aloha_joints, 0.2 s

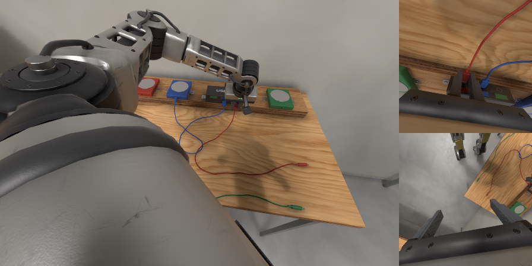R joints 151 29 -118 89 -39 99 -129, 379 -139 478, 0 0 -100, 0 100 0, 110. L joints 81 56 -104 93 -119 68 -89, 509 360 66, 27 26 -93, -70 72 0, 16. Torso joints 463. Base. Head 53 52. Camera 85 60 509, 37 49 -79, 80 -60 0
[1.422, 0.977, -1.816, 1.616, -2.085, 1.183, -1.549, 0.14, 2.632, 0.500, -2.065, 1.551, -0.688, 1.723, -2.259, 1.00, 0.463, 0.000, 0.000, 0.000, 0.922, 0.905]

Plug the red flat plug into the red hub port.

[1.422, 0.972, -1.814, 1.592, -2.081, 1.176, -1.567, 0.00, 2.632, 0.499, -2.065, 1.550, -0.688, 1.723, -2.259, 1.00, 0.463, 0.000, 0.000, 0.000, 0.921, 0.905]
